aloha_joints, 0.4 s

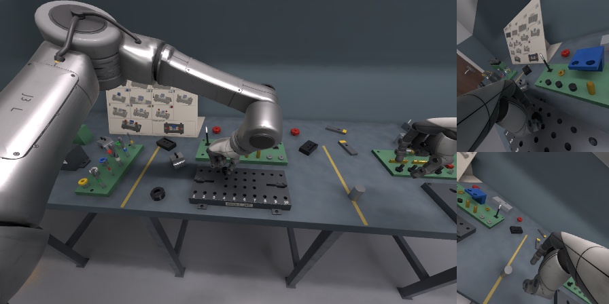R joints 30 119 -20 123 -82 53 -144, 460 -382 185, 0 0 -100, 100 0 0, 20, tips 14 25 134, 17 75 135, 7 47 80, -11 43 71. L joints 109 33 -96 103 -92 100 -33, 518 48 72, 1 1 -100, -50 -86 -1, 4, tips 16 -39 135, 16 -68 135, 7 -49 68, -11 -46 60. Torso joints 616. Base. Head 5 40. Camera 138 4 464, 76 7 -65, 9 -100 0
[1.903, 0.581, -1.670, 1.799, -1.610, 1.742, -0.569, 0.04, 0.016, -0.039, 0.135, 0.016, -0.068, 0.135, 0.007, -0.049, 0.068, -0.011, -0.046, 0.060, 0.522, 2.071, -0.348, 2.143, -1.431, 0.932, -2.515, 0.19, 0.014, 0.025, 0.134, 0.017, 0.075, 0.135, 0.007, 0.047, 0.080, -0.011, 0.043, 0.071, 0.616, 0.000, 0.000, 0.000, 0.086, 0.699]

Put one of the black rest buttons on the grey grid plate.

[1.918, 0.564, -1.692, 1.800, -1.584, 1.721, -0.550, 0.00, 0.017, -0.050, 0.132, 0.018, -0.059, 0.132, 0.007, -0.049, 0.068, -0.011, -0.047, 0.060, 0.523, 2.073, -0.351, 2.143, -1.430, 0.929, -2.515, 0.19, 0.014, 0.026, 0.134, 0.017, 0.075, 0.135, 0.006, 0.047, 0.080, -0.011, 0.043, 0.071, 0.616, 0.000, 0.000, 0.000, 0.086, 0.699]
